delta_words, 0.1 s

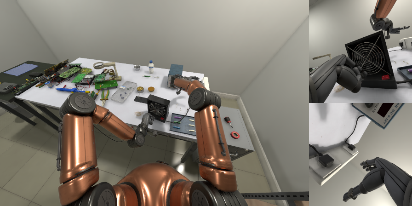R 329 491 631, 93 31 -19, 18 6 98, 81, tips 12 -10 103, 18 89 104, 3 89 105, -11 89 102. L -6 593 399, 54 66 53, 22 50 -84, 0, tips 17 -37 67, 15 -35 103, 5 -36 63, -9 -34 56. Camera 1411, 0 74 67, 100 0 0

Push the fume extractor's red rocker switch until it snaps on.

R right 0t500500500i500501500m500500500r500501500 L left 49 up 17 near 5 tipaway 0t500499500i499495501m500500500r500500500
